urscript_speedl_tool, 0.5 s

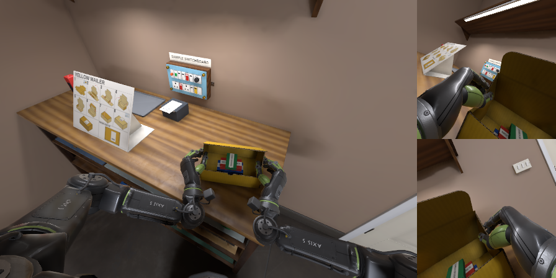R 196 473 372, -22 18 96, 83 -49 28, 8, tips 21 36 124, 20 63 128, 4 55 126, -12 50 120, -28 53 109. L -18 470 413, 49 17 85, 70 50 -51, 0, tips 20 -42 123, 20 -60 128, 4 -51 125, -12 -51 120, -28 -48 110. Base. Head 12 43. Camera 586, 0 69 73, 100 0 0

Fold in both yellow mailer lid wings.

speedl(in_tool([0.000, 0.000, 0.000, 0.00, 0.00, 0.00]), a=5) # right
rq_move(0) # right
set_thumb([-0.008, -0.077, -0.002]) # right
set_index([0.002, 0.074, -0.007]) # right
set_middle([0.000, 0.080, -0.001]) # right
set_ring([0.001, 0.089, 0.003]) # right
set_little([-0.001, 0.082, -0.014]) # right
speedl(in_tool([0.000, 0.000, 0.000, 0.00, 0.00, 0.00]), a=5) # left
rq_move(254) # left
set_thumb([0.000, 0.000, 0.000]) # left
set_index([0.000, 0.000, 0.000]) # left
set_middle([0.000, 0.000, 0.000]) # left
set_ring([0.000, 0.000, 0.000]) # left
set_little([0.000, 0.000, 0.000]) # left
set_base([0.000, 0.000, 0.000])
set_head([0.00, 0.00])
